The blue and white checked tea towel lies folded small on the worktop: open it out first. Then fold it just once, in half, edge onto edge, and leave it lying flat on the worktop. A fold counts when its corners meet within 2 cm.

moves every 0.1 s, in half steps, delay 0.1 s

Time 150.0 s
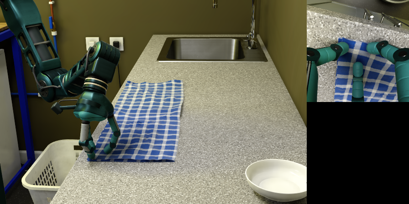C520 R458623510500600501541499591034t500474652i522513653m478513652e423596566

R498506500
hold
R500504500
hold
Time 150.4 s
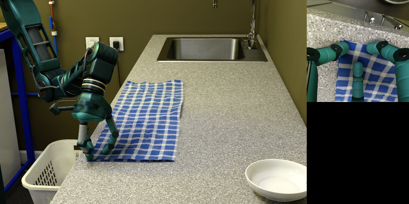C520 R457624510500600500541500591034t500475652i521512652m478513652e422597566

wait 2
R500494500i501501500
R500482500
R502468502
R504460501
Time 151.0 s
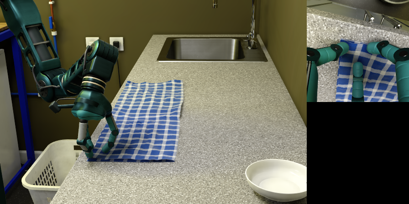C520 R457621510500600501541500591035t500474652i522513652m478513652e423596565

R507458503
R507462503i499500500
R504478501
R502492500
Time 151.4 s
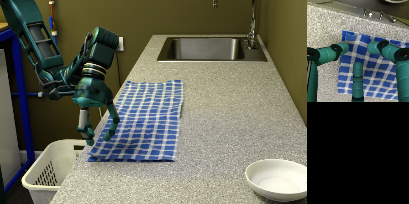C520 R459613510500600500541500591035t500474652i522513652m478513652e426594563

hold
hold
R500508500500508500500
R500514498500516500500
R502518498500522500500
